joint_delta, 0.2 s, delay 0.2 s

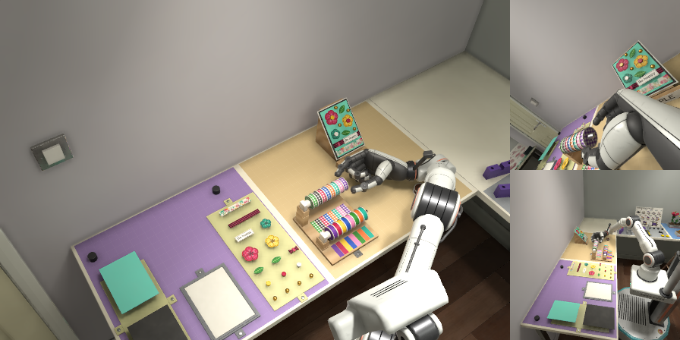R joints 51 54 76 26 128 -93, 571 -230 901, -13 98 -13, 99 13 0, 33, tips 21 29 177, 21 105 178, 9 61 104, -14 58 91, -31 56 82. Torso joints 384. Base. Camera -205 461 2147, 58 -27 -77, -43 -90 0

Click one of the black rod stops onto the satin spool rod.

R504550368454556474491t501508499i501491498m500500499r500500500l501500500 B500500500
